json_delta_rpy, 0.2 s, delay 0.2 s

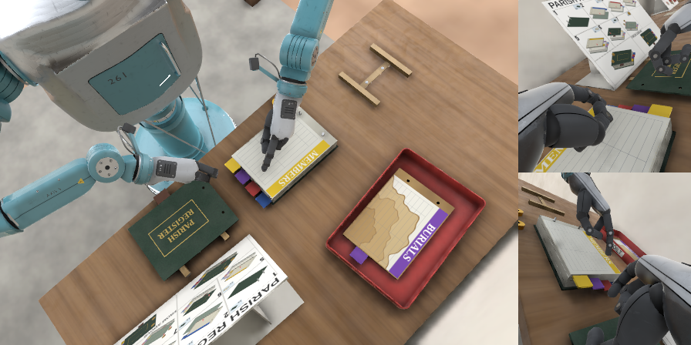R 435 -21 875, 3 29 -96, 71 66 23, 29, tips 16 16 107, 16 78 108, 6 44 74. L 475 147 879, -9 -41 -91, -84 51 -15, 0, tips 33 -78 94, 29 -110 121, 5 -40 64. Base. Camera 807 -22 1711, -33 12 -94, 59 80 -10

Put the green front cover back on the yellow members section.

{"right": {"position": {"x": -2.8, "y": -15.6, "z": 0.5}, "rotation": {"roll": -3.6, "pitch": -3.7, "yaw": 6.4}, "grip": 0.30}, "left": {"position": {"x": 17.0, "y": -28.1, "z": -1.3}, "rotation": {"roll": 0.8, "pitch": -2.9, "yaw": -7.4}}}
